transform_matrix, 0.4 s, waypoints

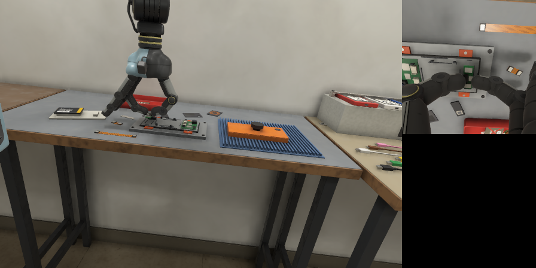R 533 -283 41, -1 0 -100, 24 97 0, 8, tips 0 -18 158, 30 111 168, 0 14 160, -30 111 168. Camera -128 -285 254, 90 -21 -37, -19 -98 10
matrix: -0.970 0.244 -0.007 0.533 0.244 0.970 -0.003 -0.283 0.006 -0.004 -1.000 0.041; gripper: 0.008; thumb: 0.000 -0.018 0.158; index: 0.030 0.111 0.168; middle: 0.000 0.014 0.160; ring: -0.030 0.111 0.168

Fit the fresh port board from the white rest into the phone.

matrix: -0.970 0.244 -0.007 0.533 0.244 0.970 -0.003 -0.282 0.006 -0.005 -1.000 0.028; gripper: 0.000; thumb: 0.000 -0.016 0.157; index: 0.030 0.118 0.162; middle: 0.000 0.011 0.159; ring: -0.030 0.118 0.162
